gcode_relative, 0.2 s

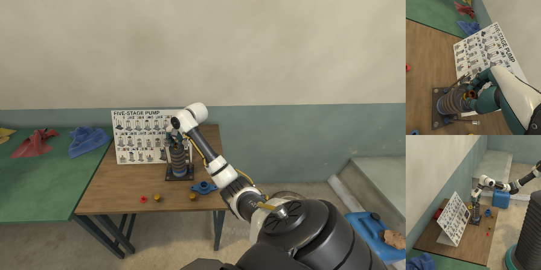R 555 -341 217, 0 0 -100, 96 27 0, 13, tips 15 33 124, 24 61 125, 6 61 125, -10 40 62, -21 39 56. Base. Head -42 41. Camera 55 -61 756, 57 -50 -65, -67 -75 0

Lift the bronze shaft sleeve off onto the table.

G91 G1 X7.2 Y-27.7 Z11.6 A0.1 B0.1 C-2.0 S0.0
M100 (ring) 0.1 -0.1 -1.6
M100 (little) -0.5 0.1 -1.6
